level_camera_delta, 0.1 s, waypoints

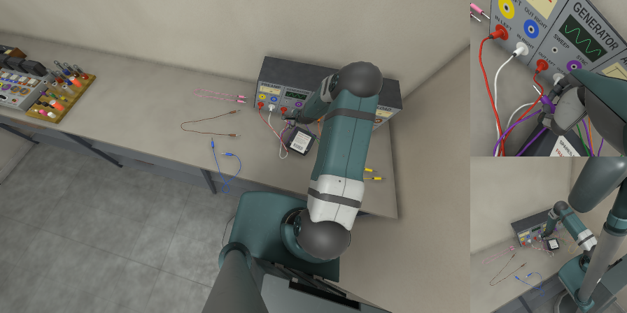R 311 828 569, -9 99 -6, 32 8 94, 2, tips 18 34 106, 19 58 108, 7 44 63. Base. Camera 1756, 0 91 41, 100 0 0

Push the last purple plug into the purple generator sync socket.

R505497500499485490498t501516490i503483489m500500501 B500500501
